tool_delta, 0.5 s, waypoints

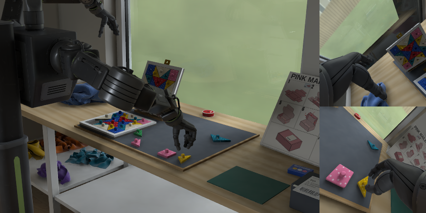R 79 564 1372, 0 100 0, 79 0 61, 22, tips 12 22 104, 20 56 106, 5 57 106, -8 33 55, -18 33 50. L -227 260 1937, 0 100 0, -71 0 -71, 81, tips 13 10 103, 18 -89 104, 3 -90 105, -11 -90 102, -24 -88 86. Base. Camera 624, 0 29 96, 100 0 0

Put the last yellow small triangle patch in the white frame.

R500500527500500500491t500505500i500494500m500494500r500500500l501500499 L500500500500500500500 B500500500
